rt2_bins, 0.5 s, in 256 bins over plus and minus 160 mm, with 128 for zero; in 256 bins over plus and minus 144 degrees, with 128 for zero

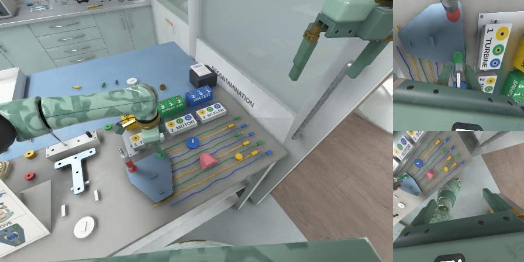R 387 -276 407, 0 0 -100, 0 -100 0, 110. L 451 115 96, 1 0 -100, 99 16 1, 32. Base. Head -4 51. Camera 107 -5 592, 62 -4 -78, -6 -100 0

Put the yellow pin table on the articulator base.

0 136 145 61 128 128 127 140 128 128 181 128 128 128 182 128 128 128 128 128
